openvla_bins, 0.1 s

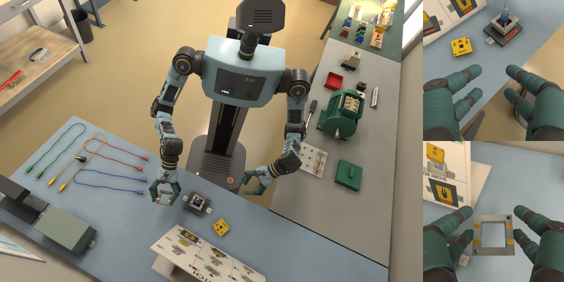R -191 231 990, -19 95 23, -98 -20 0, 52, tips 19 -34 131, 19 34 131, -19 34 131, -19 -35 131. L 149 198 1049, -70 55 46, -33 -82 47, 30, tips 19 23 131, 19 -23 131, -19 -23 131, -19 23 131. Base. Camera 1119, 10 -52 -85

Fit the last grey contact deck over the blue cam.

145 128 131 126 133 136 119 128 128 128 128 128 128 128 128 128 128 128 128 128 128 128 128 128 128 69 128 128 128 128 128 128 128 128 128 128 128 128 128 128 128
